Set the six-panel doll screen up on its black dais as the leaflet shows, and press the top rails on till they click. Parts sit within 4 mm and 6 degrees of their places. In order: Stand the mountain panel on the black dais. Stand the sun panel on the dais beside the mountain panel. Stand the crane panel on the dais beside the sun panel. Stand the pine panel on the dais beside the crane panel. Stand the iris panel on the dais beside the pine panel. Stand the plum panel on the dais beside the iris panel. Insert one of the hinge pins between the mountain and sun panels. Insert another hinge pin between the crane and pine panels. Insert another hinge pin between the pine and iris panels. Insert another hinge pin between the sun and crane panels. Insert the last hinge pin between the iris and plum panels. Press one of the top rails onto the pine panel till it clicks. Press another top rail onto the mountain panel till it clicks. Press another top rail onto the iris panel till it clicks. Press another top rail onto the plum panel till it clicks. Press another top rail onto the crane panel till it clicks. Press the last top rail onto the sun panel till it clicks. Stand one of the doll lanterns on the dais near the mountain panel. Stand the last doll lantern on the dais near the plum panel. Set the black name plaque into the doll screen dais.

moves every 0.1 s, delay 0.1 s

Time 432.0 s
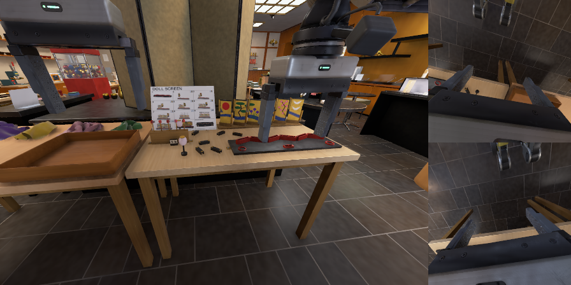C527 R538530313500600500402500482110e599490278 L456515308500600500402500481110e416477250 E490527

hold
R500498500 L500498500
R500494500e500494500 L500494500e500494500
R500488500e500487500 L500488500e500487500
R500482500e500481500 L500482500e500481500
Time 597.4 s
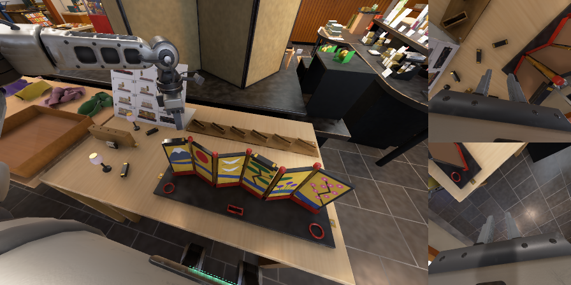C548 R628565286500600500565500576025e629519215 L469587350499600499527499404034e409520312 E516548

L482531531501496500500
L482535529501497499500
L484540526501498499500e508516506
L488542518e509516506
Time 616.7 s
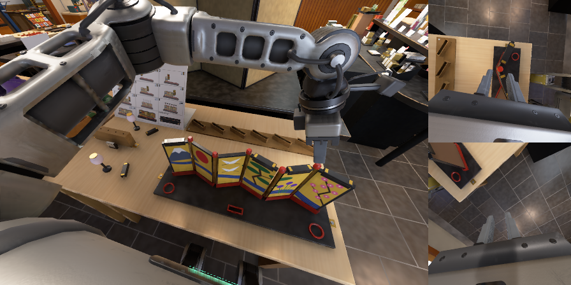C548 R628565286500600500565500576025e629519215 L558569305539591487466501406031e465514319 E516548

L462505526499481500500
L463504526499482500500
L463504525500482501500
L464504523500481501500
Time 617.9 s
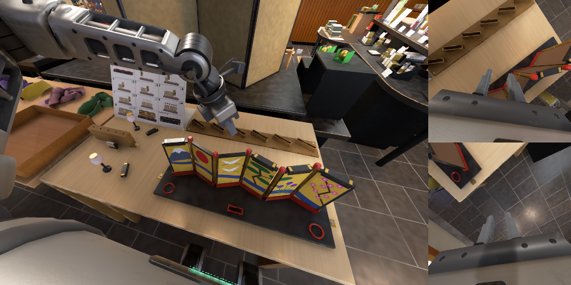C548 R628565286500600500565500576025e629519215 L510573330537591519546500411034e421510315 E516548

L460504510500481501500
L460504509500481501500
L460504507499482500500
L459504505499482500500e473506481
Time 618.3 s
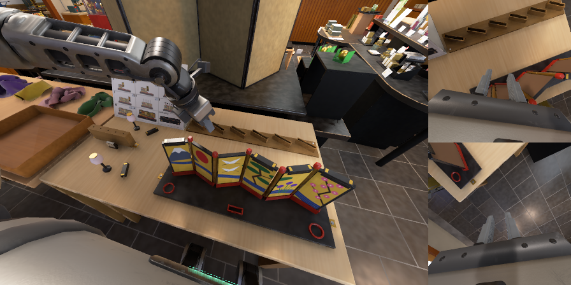C548 R628565286500600500565500576025e629519215 L491575335529591529571500430034e405513307 E516548

L458504503500481501500e472505479
L458503502500481501500
L457504500500481500500
L457504499500481500500
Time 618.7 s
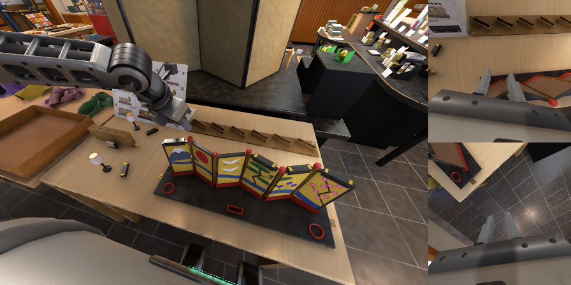C548 R628565286500600500565500576025e629519215 L472577336520591536588500453034e392517296 E516548

L456504497500481500500
L455504496500481501500
L455504494500482501500
L455504493500482500500
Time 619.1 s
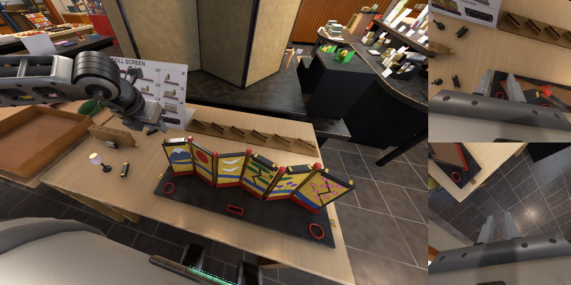C548 R628565286500600500565500576025e629519215 L453579334508591540598500480034e382526283 E516548

L453504492500482500500
L451505491499481500500
L449508491499481500500e489527456
L448513490500482501500e493528455
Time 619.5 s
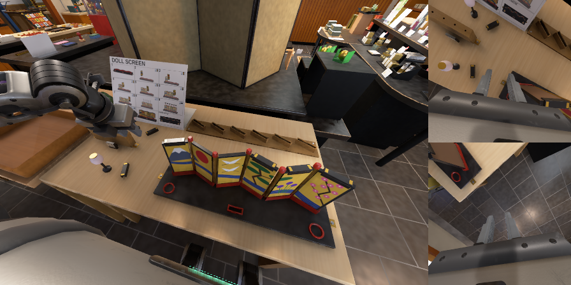C548 R628565286500600500565500576025e629519215 L431581330498591541600499508034e375536264 E516548

L451520491500488501500e497526454
L456528492500494501500
L469539495
L483547497
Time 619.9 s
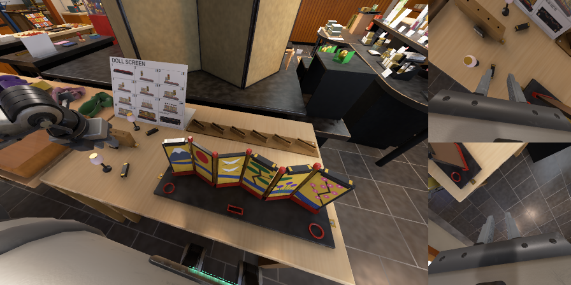C548 R628565286500600500565500576025e629519215 L414591327492591540598500520034e375544249 E516548

L494551499e497485503
L498549499e497479517
L500538499e498481521
L501525500e499487518
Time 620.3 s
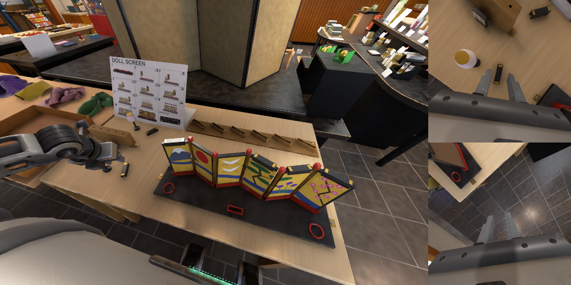C548 R628565286500600500565500576025e629519215 L411614326492591540598500520034e374538251 E516548

L501514500e500493512
L501506500e500497506
Le500499502
L500500500
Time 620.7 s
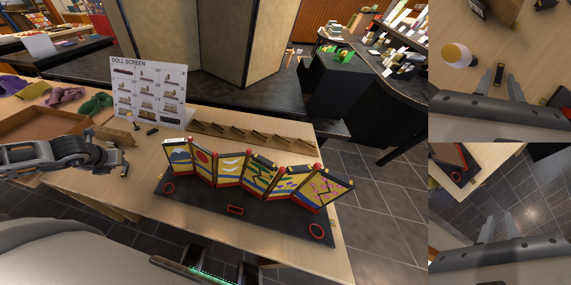C548 R628565286500600500565500576025e629519215 L412617326492591540598500520034e374536254 E516548

hold
hold
L500506501e500496507
L500512501e501494513
L501515500499501500500e501495514
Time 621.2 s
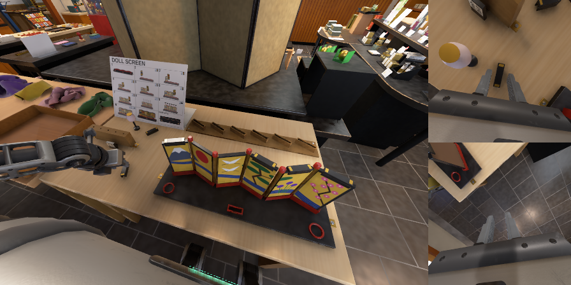C548 R628565286500600500565500576025e629519215 L411620326492591540598500520034e374534257 E516548

L501513499e501497511
L500512500e501498510
L500510500e501498509
L500506500
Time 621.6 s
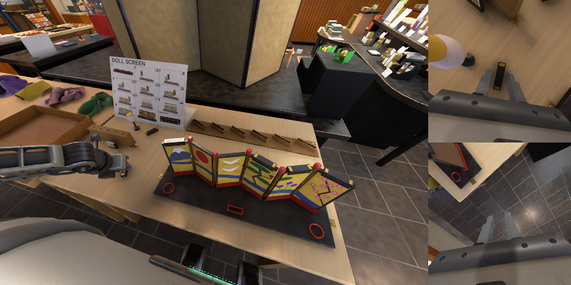C548 R628565286500600500565500576025e629519215 L412625326492592540598500519034e375534261 E516548

hold
hold
L500500500500500499466
hold
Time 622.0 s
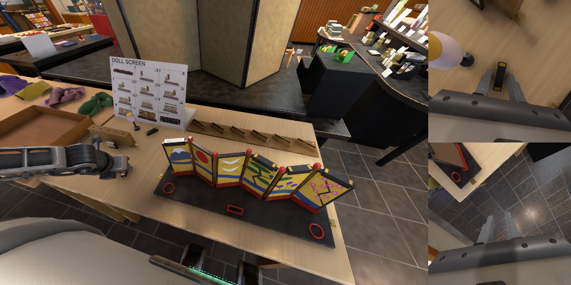C548 R628565286500600500565500576025e629519215 L412626326493592540598500519029e375533262 E516548

hold
hold
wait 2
L500488500500502500500
L501474500500504501500
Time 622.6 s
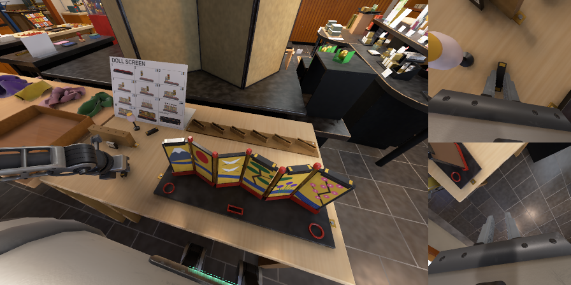C548 R628565286500600499565500576025e629519215 L412624326494592540598499518016e375533260 E516548

L503460500500510501500
L506451501500515500500
L515451503500518500500
L525455506500519500500
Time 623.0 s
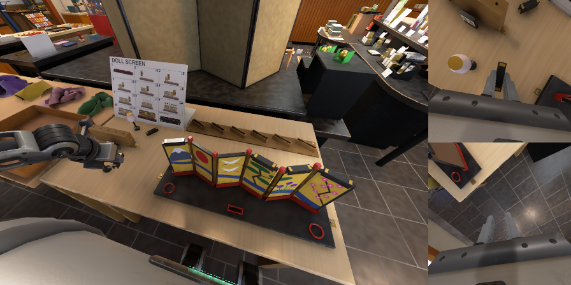C547 R628565286500600500565500576025e629519215 L415605327501591540600500498016e374532250 E516548

L533463509500520500500
L537470510500519500500
L537477510500517500500
L535482509500516500500
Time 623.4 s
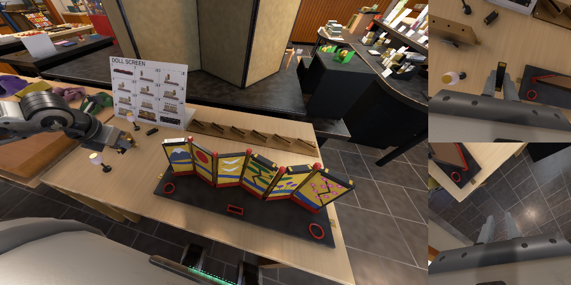C548 R628565286500600500565500576025e629519215 L428592330511592539596500473016e374531255 E516548

L535485508500516500500
L537485507500516500500
L539484506500517500500
L541482505500519499500
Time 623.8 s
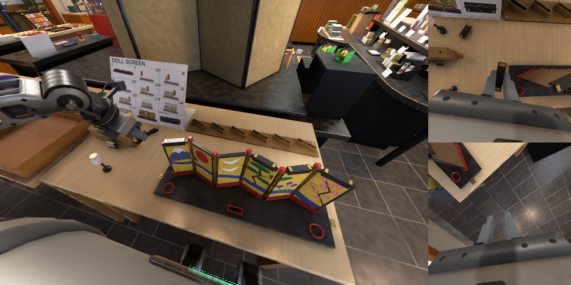C548 R628565286500600500565500576025e629519215 L446584334521592534585500448016e377531272 E516548

L542481502500519499500
L542481500500519500500
L543482497500519500500
L543481494500519500500e520490532
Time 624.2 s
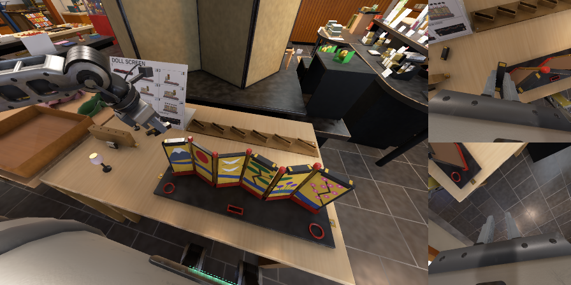C548 R628565286500600500565500576025e629519215 L465576334530592527567500425016e384529287 E516548

L543480491500519500500
L542480489500519500500
L543480485500519499500
L543480482500519499500
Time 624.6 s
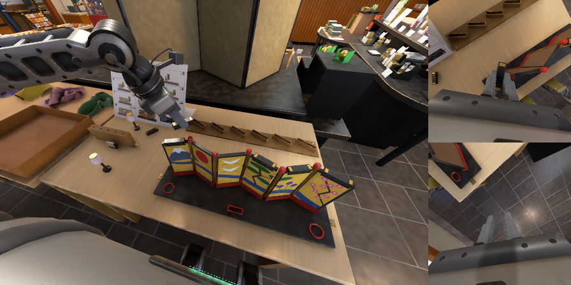C548 R628565286500600499565500576025e629519215 L484567329536592517542500409016e395525300 E516548

L539481480500517500500
L536483479500515500500e526486520
L534485478500514499500
L534488477500513499500
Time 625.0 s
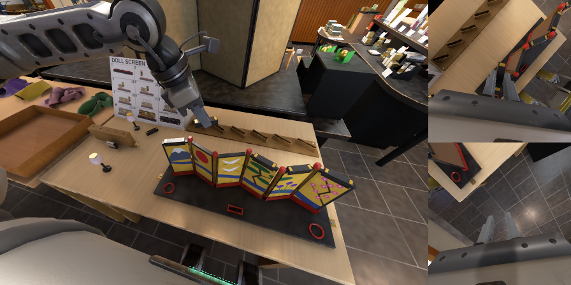C548 R628565286500600499565500576025e629519215 L500559320539592508519500402016e407519310 E516548

L534498477500508500500
L532510479500504500500
L522525485
L511535492
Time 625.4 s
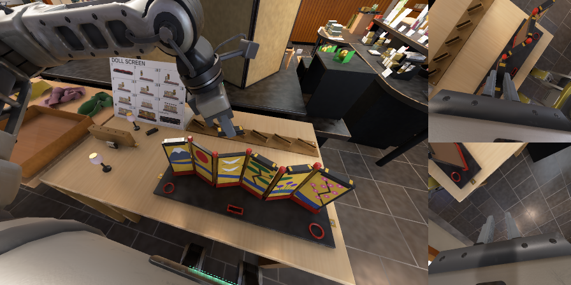C548 R628565286500600500565500576025e628519215 L513563311540592505511500401016e419518316 E516548

L503533497e503512503
L501524499
L500514500
L500507500
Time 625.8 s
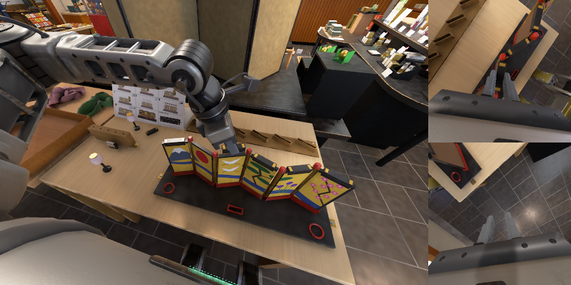C548 R628565286500600500565500576025e629519215 L514574310540591505511500401016e420523317 E516548

hold
hold
hold
L499504501
L498508500
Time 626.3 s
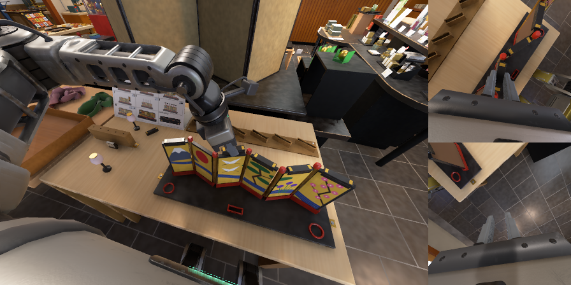C548 R628565286500600500565500576025e629519215 L514575310540592505511500401016e420524318 E516548

L499511500
L500511500
L501512500
L501512500
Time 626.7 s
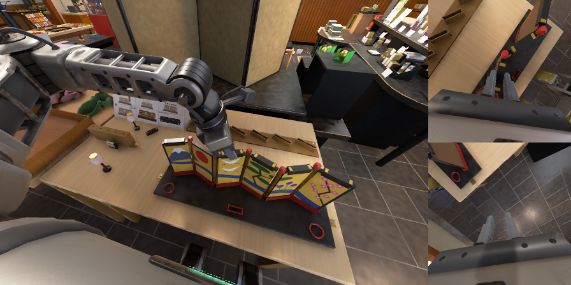C548 R628565286500600500565500576025e629519215 L514580310540591505511500401016e420526318 E516548

L501510500
hold
hold
hold
L500505500
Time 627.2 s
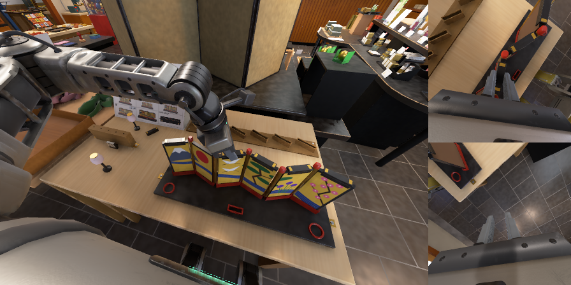C547 R628565286500600500565500576025e629519215 L514580311541591505511501401016e420527318 E516548

L500501500500500500515
L500500501
hold
hold
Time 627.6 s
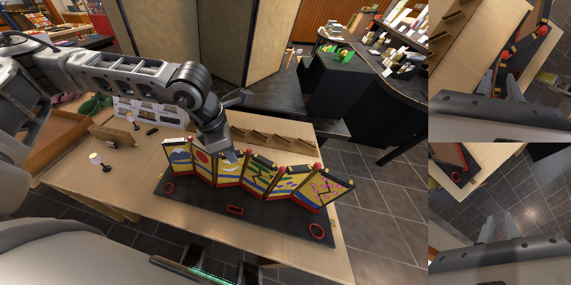C548 R628565286500600500565500576025e629519215 L514580310541591505511501401031e420527318 E516548

L500497500
L500488500
L499480500500498500500
L496479503500492501500
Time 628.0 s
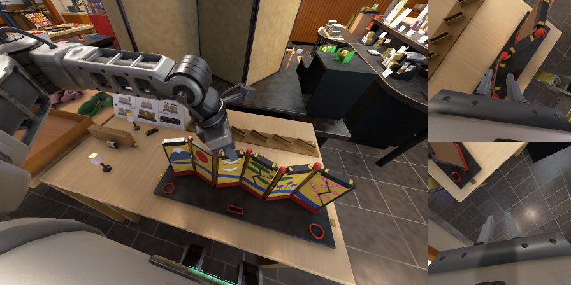C548 R628565286500600500565500576025e629519215 L514576310541591505512501401031e420525317 E516548

L492483507500487502500
L488489511499484502500
L484496514499482502500e490493495
L482501515499481502500e489493494
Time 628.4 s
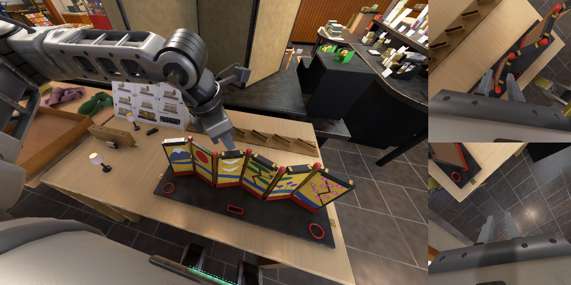C548 R628565286500600500565500576025e629519215 L509570315536592514535500406031e417521316 E516548

L482504515500481502500e490497495
L483506514499482502500
L484506514499482502500
L484507513499481502500
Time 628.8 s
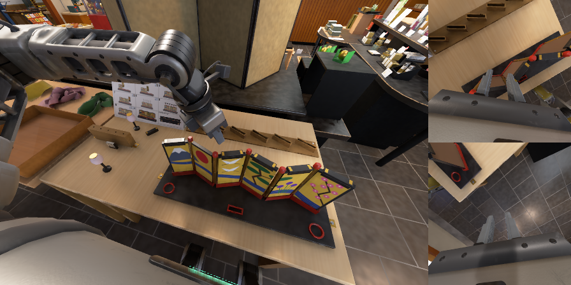C548 R628565286500600500565500576025e629519215 L502572320530593521556500417031e414520314 E516548

L484507513499481502500
L484506512498482501500
L485506512498482501500
L485507512498481502500
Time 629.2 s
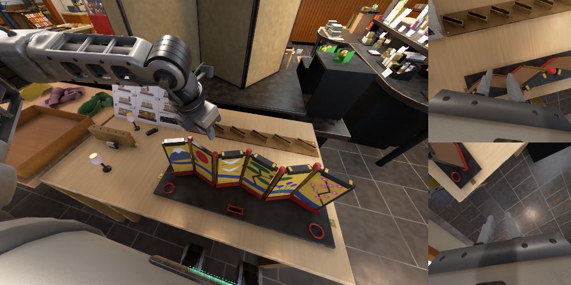C548 R628565286500600500565500576025e629519215 L494575326520594526579500439031e411521313 E516548

L485507511498481502500
L485506511499482501500
L485505511499482501500
L485505511498481501500e497497498
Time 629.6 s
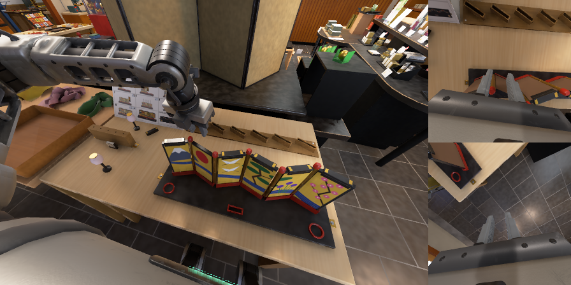C548 R628565286500600500565500576025e629519215 L488578331510595528593501464031e410522312 E516548

L486506510498481501500e498498499
L486506510498482500500
L486506510498482500500
L486506510498482500500
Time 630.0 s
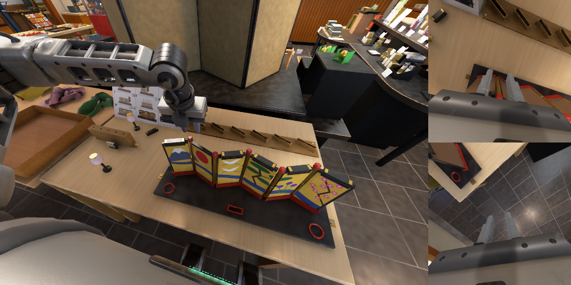C548 R628565286500600500565500576025e629519215 L482580335503596527599500488031e409522312 E516548

L487506509498482500500
L486506509498481500500
L486505509498481500503
L487505509498482500500
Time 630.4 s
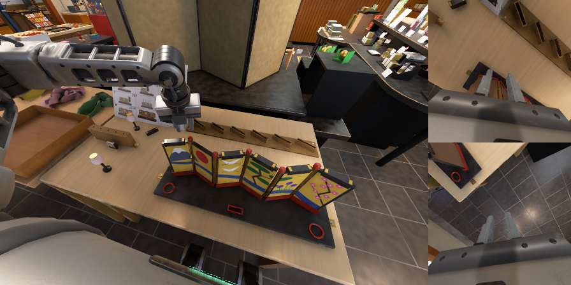C548 R628565286500600500565500576025e629519215 L476583339496597524599500516031e408524311 E516548

L487505510498482500500
L487506510498482499500
L487506509498481499500
L487506509498481499500e499499499
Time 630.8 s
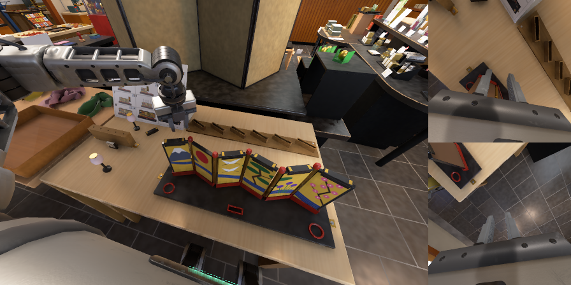C548 R628565286500600500565500576025e629519215 L470585344490598518589500546034e407526311 E516548

L487505509498482499500
L487505509499482499500
L487506509499482499500
L487506509499481499500
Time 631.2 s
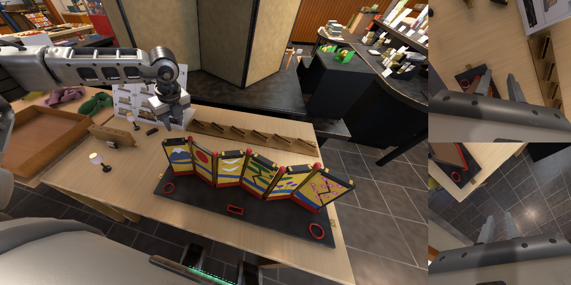C548 R628565286500600500565500576025e629519215 L464588348488598513573500569034e406526310 E516548

L488505509498481498500
L488505509499482498500
L487506510499482498500
L487506510499482498500
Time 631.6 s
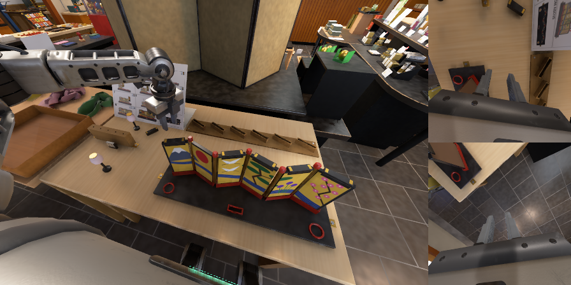C548 R628565286500600500565500576025e629519215 L459590351488599508553500585034e405527309 E516548

L487505510499482498500
L488505510500481498500
L488506510500481498500
L487506510499482498500
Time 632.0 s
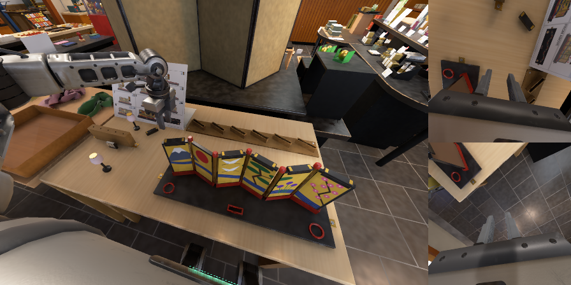C548 R628565286500600500565500576025e629519215 L453593356490599503524500597034e404529309 E516548

L487506510499482498500
L487506510500482498500
L486506511500482498500
L486506512500481498500
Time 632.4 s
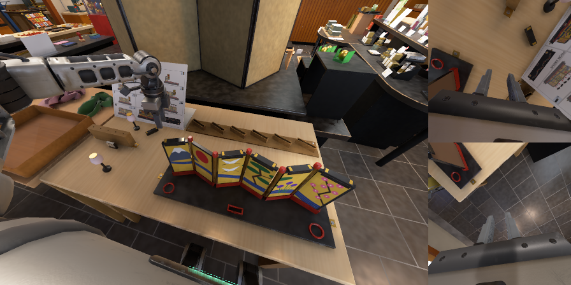C548 R628565286500600500565500576025e629519215 L447595361493600499497500600034e403531308 E516548

L486506512501481498500
L486507511501482499500e500499501
L486507512501482499500
L486506513501482498500
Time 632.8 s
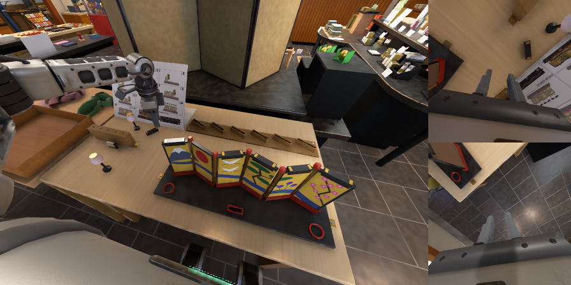C548 R628565286500600500565500576025e629519215 L441598366495600499469500595034e403531308 E516548

L485507512501482498503
L484507513501481498500
L483508515501482498500
L480511517501485499500
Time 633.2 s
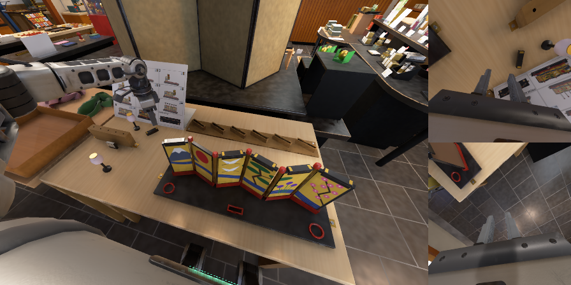C548 R628565286500600500565500576025e629519215 L434601372499600499443500582037e404533309 E516548

L478512518501488499500
L485508512501493499500
L494503505501498500500
L500500501
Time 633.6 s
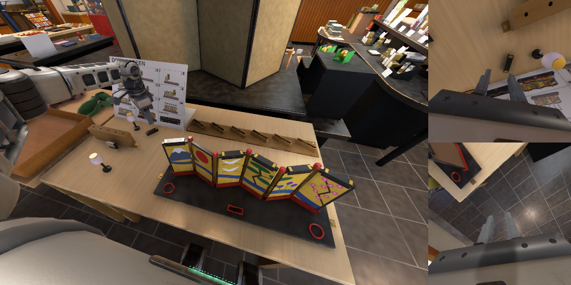C548 R628565286500600500565500576025e629519215 L427605377500600500434500575037e406535310 E516548

hold
L499502501
L490515508
L483529513
